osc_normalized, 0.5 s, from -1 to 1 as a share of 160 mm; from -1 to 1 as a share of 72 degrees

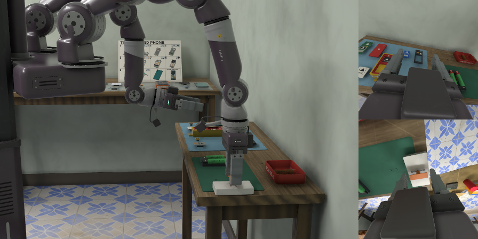R 360 -462 42, 0 0 -100, -46 -89 0, 60. L 526 -49 145, 88 -44 -19, -45 -89 0, 76. Base. Camera -394 -1396 467, 52 83 -22, 85 -53 0

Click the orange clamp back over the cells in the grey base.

[-0.002, 0.004, 0.000, 0.001, 0.002, 0.000, 0.22, 0.000, 0.000, 0.000, 0.000, 0.000, 0.000, -0.62, 0.000, 0.000, 0.000]
